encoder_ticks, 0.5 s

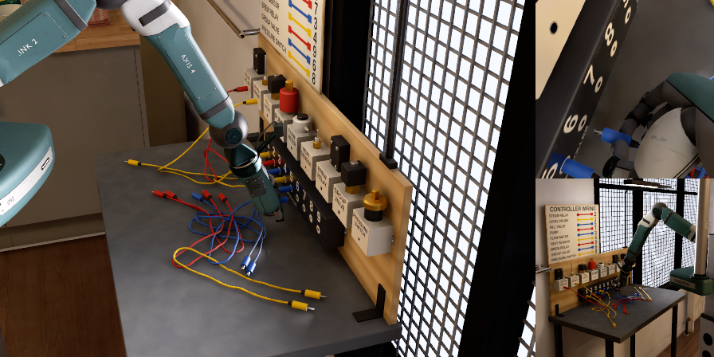R joints -27 49 104 5 111, 569 293 51, 19 73 -66, 31 -68 -67, 1, tips 19 34 106, 19 56 108, 7 45 62. Torso joints 732. Base. Camera 722 -908 808, -12 86 -50, 99 14 0
1737,2608,3230,2104,3312,1,19,34,106,19,56,108,7,45,62,732,0,0,2048

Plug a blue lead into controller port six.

1738,2611,3225,2107,3312,0,20,44,102,21,48,104,7,45,62,732,0,0,2048
